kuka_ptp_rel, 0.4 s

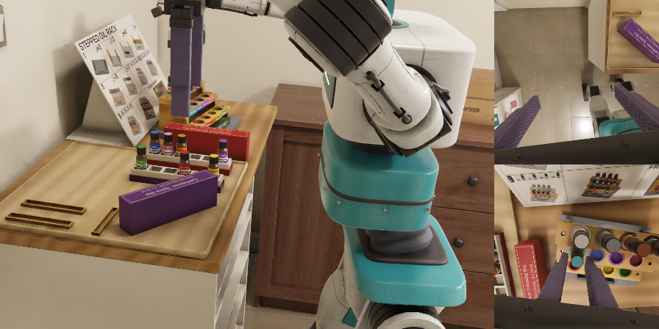R joints 93 71 -86 79 -91 97 27, 467 -509 141, 1 0 -100, -33 -94 0, 29. L joints 140 48 -102 101 -53 109 -125, 370 239 368, 0 0 -100, 0 -100 0, 128. Torso joints 379. Base. Camera 267 1065 631, 1 -91 -41, -100 -4 6

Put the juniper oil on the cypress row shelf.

R: PTP_REL {A1 4.11, A2 -5.50, A3 -1.44, A4 4.62, A5 2.33, A6 2.30, A7 6.77}
R: GRIP(40.1)
L: PTP_REL {A1 0.09, A2 -0.19, A3 0.06, A4 -0.33, A5 0.10, A6 0.20, A7 -0.07}
SET_torso({t1 -1.7})
